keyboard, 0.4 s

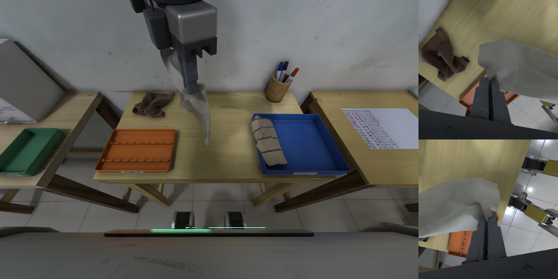R -36 166 238, 1 100 0, 49 0 -87, 2. L -112 167 392, 0 100 0, 49 0 -87, 2. Base. Head 0 56. Camera 445, 0 83 56, 100 0 0

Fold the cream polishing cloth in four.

R> a54 f14 s17 e15 x2 L> a2 f13 w2 e15 x2
